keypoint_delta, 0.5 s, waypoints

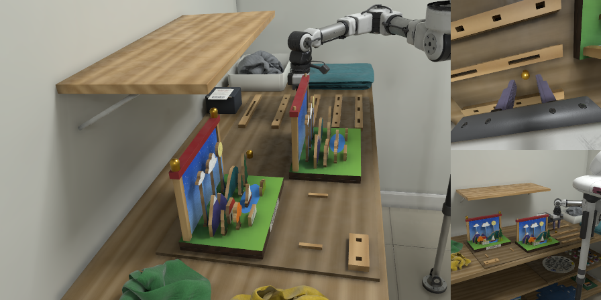R 220 567 1419, 1 100 -1, -27 -1 -96, 41. Base. Camera 635, -4 45 89, 100 9 0

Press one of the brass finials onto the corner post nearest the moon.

R500544499496499492503500513 B500500500
